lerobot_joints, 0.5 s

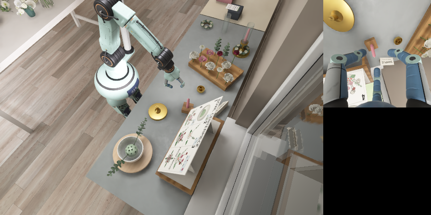R joints 1 4 121 16 38 -65, 422 35 251, 20 17 -97, 60 76 26, 58, tips 0 -37 147, 31 18 147, -32 18 147. Torso joints 303. Base. Camera 760 -616 1236, -30 40 -87, 87 49 -7
{"j1.pos": 1.1, "j2.pos": 4.3, "j3.pos": 121.3, "j4.pos": 16.4, "j5.pos": 38.2, "j6.pos": -64.6, "grip.pos": 41, "thumb_x.pos": 0.0, "thumb_y.pos": -36.8, "thumb_z.pos": 146.5, "index_x.pos": 31.5, "index_y.pos": 18.4, "index_z.pos": 146.8, "middle_x.pos": -32.3, "middle_y.pos": 18.2, "middle_z.pos": 146.5, "t1.pos": 303.4, "forward.pos": 0.0, "left.pos": 0.0, "turn_left.pos": 0.0}

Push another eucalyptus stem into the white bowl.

{"j1.pos": -12.5, "j2.pos": 10.5, "j3.pos": 113.0, "j4.pos": 26.1, "j5.pos": 36.7, "j6.pos": -55.4, "grip.pos": 40, "thumb_x.pos": 0.0, "thumb_y.pos": -37.3, "thumb_z.pos": 146.8, "index_x.pos": 32.4, "index_y.pos": 19.3, "index_z.pos": 147.2, "middle_x.pos": -32.1, "middle_y.pos": 19.0, "middle_z.pos": 146.3, "t1.pos": 303.4, "forward.pos": 0.0, "left.pos": 0.0, "turn_left.pos": 0.0}
